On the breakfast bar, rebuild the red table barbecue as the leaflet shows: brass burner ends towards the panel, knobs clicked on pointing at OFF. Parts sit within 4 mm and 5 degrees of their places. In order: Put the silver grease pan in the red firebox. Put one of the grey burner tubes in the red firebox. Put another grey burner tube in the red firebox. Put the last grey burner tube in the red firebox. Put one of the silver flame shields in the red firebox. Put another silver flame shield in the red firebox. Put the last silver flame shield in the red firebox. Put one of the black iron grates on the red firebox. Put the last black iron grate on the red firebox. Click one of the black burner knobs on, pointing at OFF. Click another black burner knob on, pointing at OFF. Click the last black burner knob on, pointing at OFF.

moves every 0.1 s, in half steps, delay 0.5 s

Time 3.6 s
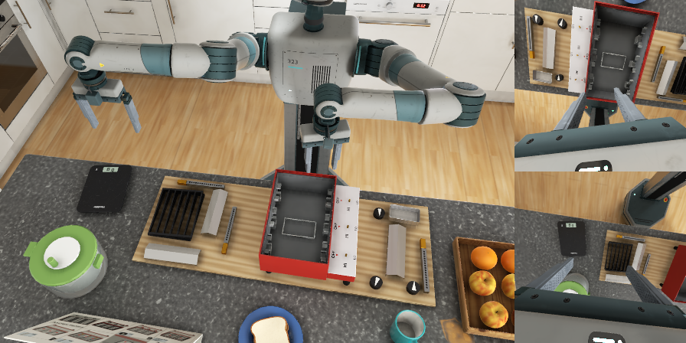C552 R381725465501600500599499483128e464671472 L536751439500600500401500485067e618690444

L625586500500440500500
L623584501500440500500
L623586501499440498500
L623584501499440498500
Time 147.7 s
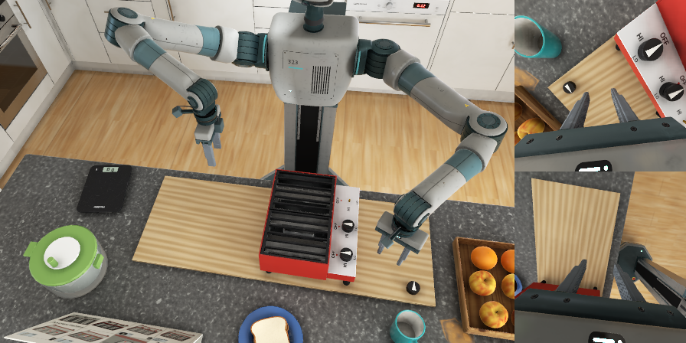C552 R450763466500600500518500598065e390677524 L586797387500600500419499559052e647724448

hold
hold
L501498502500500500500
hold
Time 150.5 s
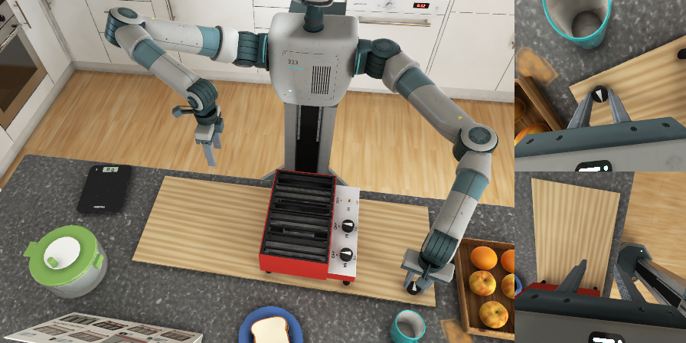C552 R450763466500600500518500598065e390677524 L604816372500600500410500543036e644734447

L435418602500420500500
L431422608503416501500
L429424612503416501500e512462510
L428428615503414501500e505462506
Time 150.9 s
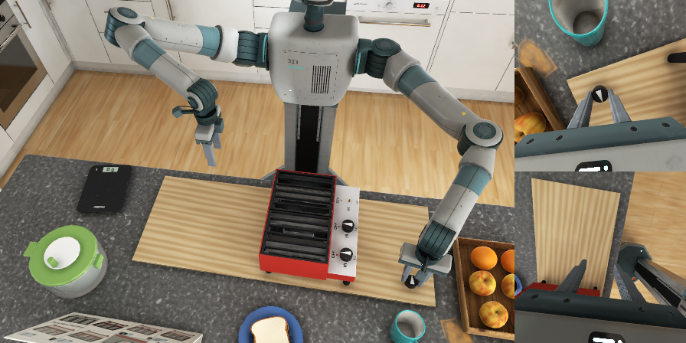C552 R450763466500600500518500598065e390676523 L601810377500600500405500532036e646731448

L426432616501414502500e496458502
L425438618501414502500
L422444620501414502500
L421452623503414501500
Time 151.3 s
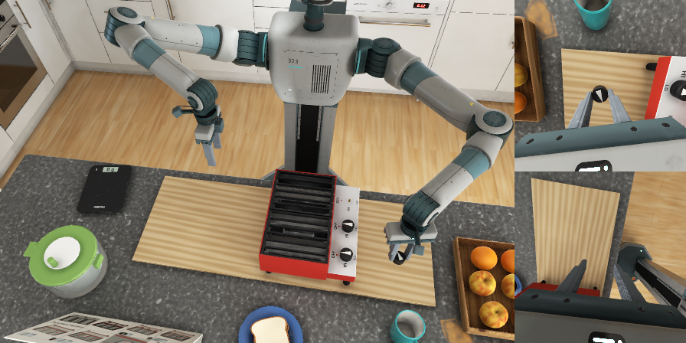C552 R450763466500600500518500598065e390676523 L591798392500600499400500491036e652725451

L421460623503414501500
L422476622503418501500
L427492613503426501500e458478479
L440512595503446501500
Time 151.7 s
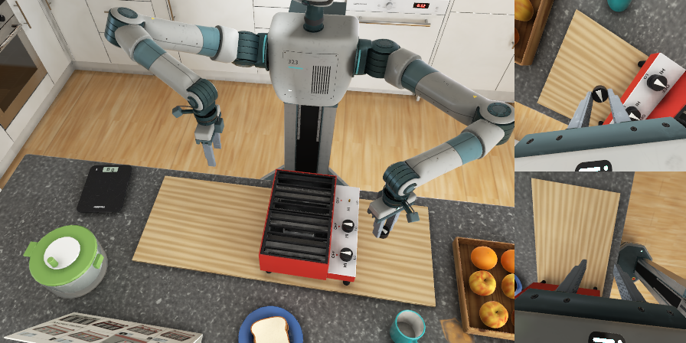C552 R450763466500600500518500598065e390676523 L579788409500600499415500448036e653718453

L455524574503466501500
L471522546
L486514525501492502500
L496506511
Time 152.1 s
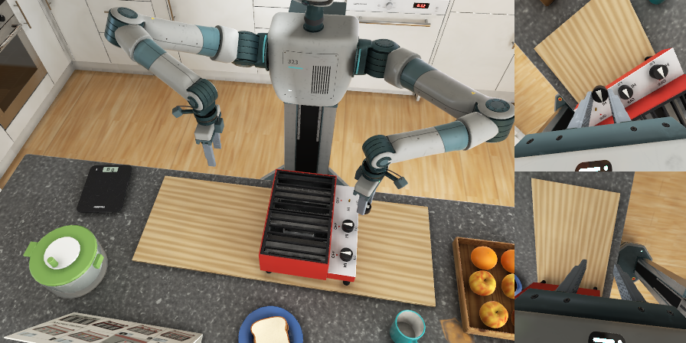C552 R450763466500600500518500598065e390676523 L567782427501600499446500416036e650713451

hold
hold
hold
hold
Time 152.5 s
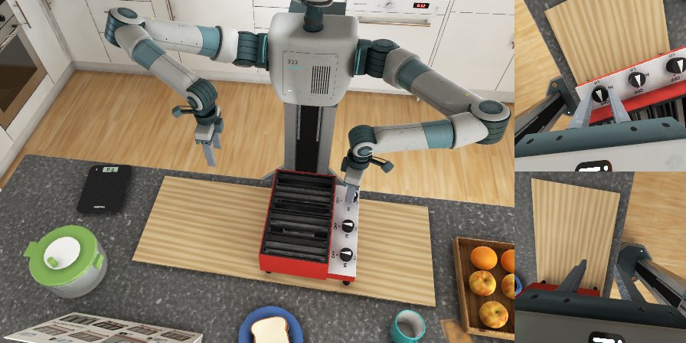C552 R450763466500600500518500598065e390677523 L560785438501600500463500407036e644712448

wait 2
L500500500500502500500
L497502499
L497508499
L498512501
L501516502
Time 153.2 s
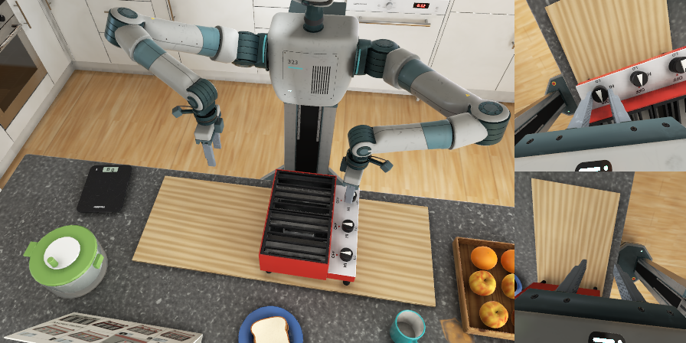C552 R450763466500600500518500598065e390677524 L560786439500600500464500407036e644713448

L501514502
hold
hold
hold
hold
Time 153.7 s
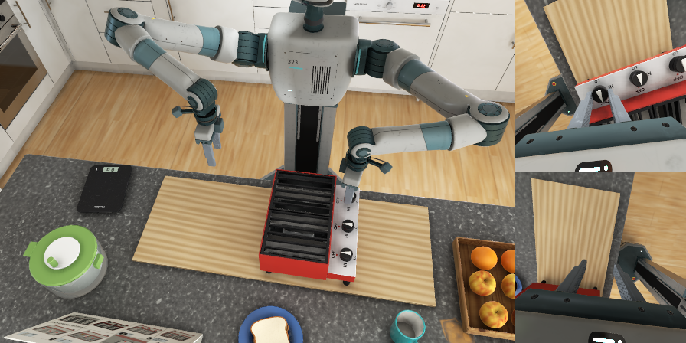C552 R450763466500600500518500598065e390677524 L559787438500600500463500407036e644713448

L501506502
L501514502
L501520502
L501520502
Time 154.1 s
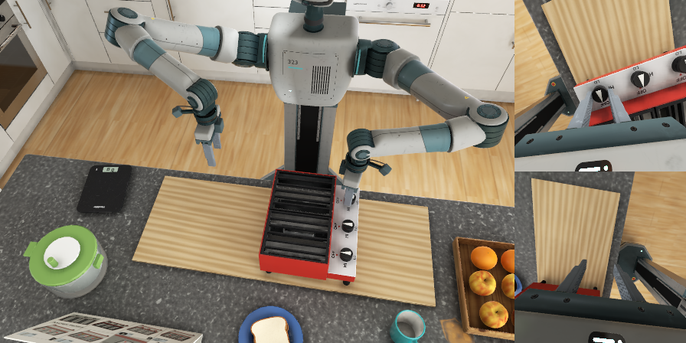C552 R450763466500600500518500598065e390677524 L559789438500600500463500407036e644715447

L502520504
L502524504
L502526504
L501526502
hold
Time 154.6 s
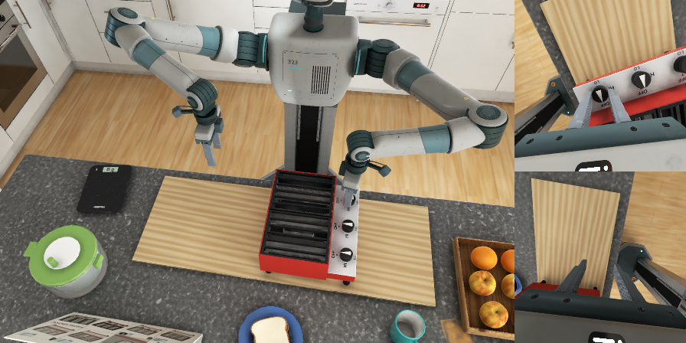C552 R450763466500600500518500598065e390677524 L559791438500600500463500407036e644716447

hold
hold
hold
L502510504
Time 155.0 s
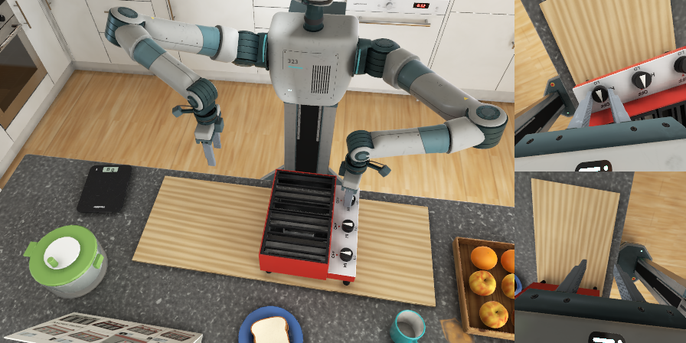C552 R450763467500600500518500598065e390677523 L560791438500600500463500407036e643716447

L502496504
L502494504
L501494502500500500500
hold
hold
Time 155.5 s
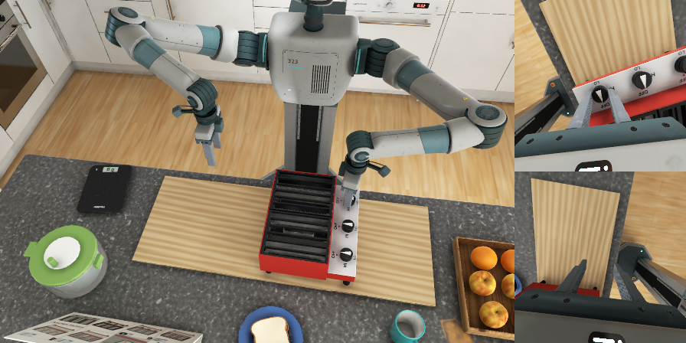C552 R450763467500600500518500598065e390677523 L559791438500600500463500407036e643716447

R502498504
hold
L501498502
hold
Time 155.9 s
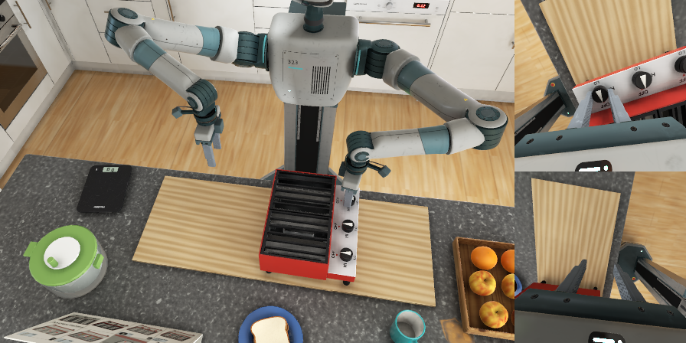C552 R450763466500600500518500598065e390677523 L559791438500600500463500407036e644716447

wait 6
L501498502500500500516
hold
hold
hold
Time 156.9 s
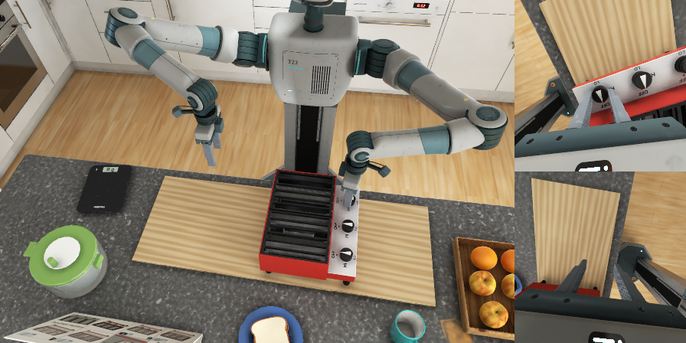C552 R450763466500600500518500598065e390677523 L559791438500600500463500407036e644716447

hold
L506484504
L512460505
L531436509
L552422514
L577418519
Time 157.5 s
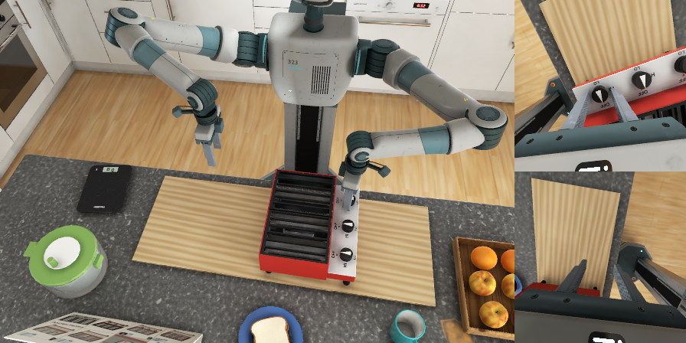C552 R450763466500600500518500598065e390677523 L559791438500600500463500407052e643716447

L597420523
L610426527e593476574
L619432527e598484583
L617440528e594494585
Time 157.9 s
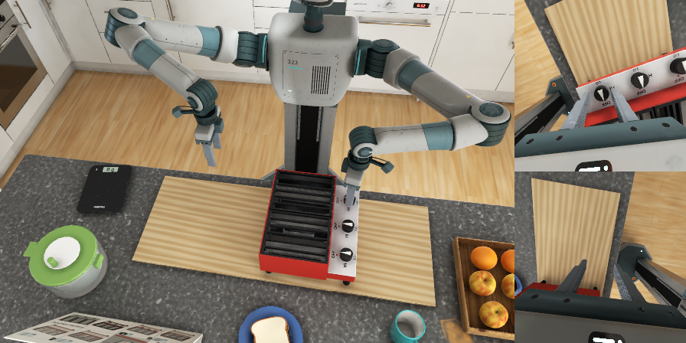C552 R450763466500600500518500598065e390677523 L562785438500600500463500407052e645714448

L615448527e588500586
L599458524
L582468521
L557478516
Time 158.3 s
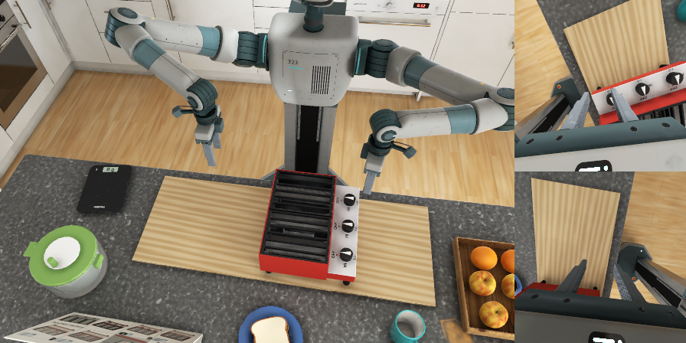C552 R450763466500600500518500598065e390677524 L576773442500600499463500407052e657710457

hold
hold
L504496503
hold
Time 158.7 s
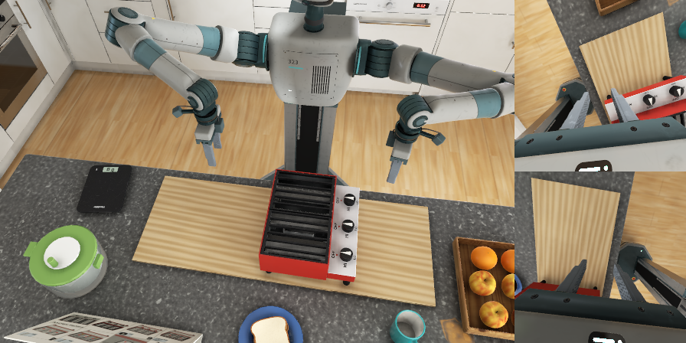C552 R450763466500600500518500598065e390677523 L593765445500600500463499407052e672709471

hold
hold
hold
hold
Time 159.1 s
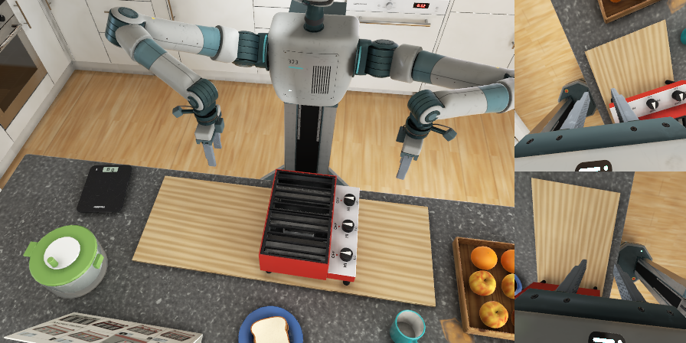C552 R450763466500600500518500598065e390677523 L599764447500600500463500407052e677710476

hold
hold
hold
hold
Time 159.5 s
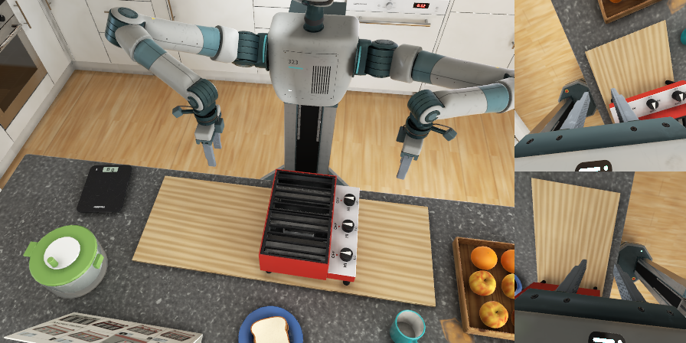C552 R450763466500600500518500598065e390677523 L599763447500600500463500407052e677710477

hold
hold
hold
hold
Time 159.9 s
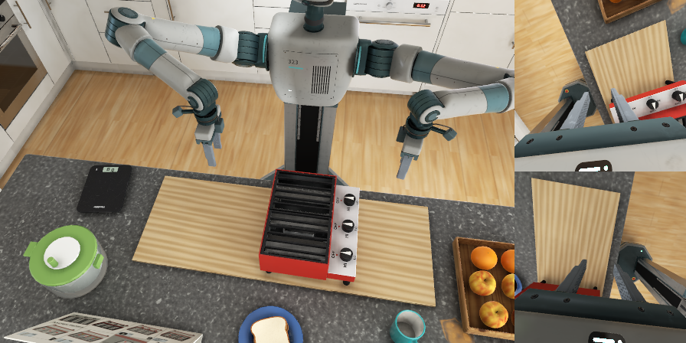C552 R450763466500600500518500598065e390677523 L599763447500600500463500407052e677710476

done
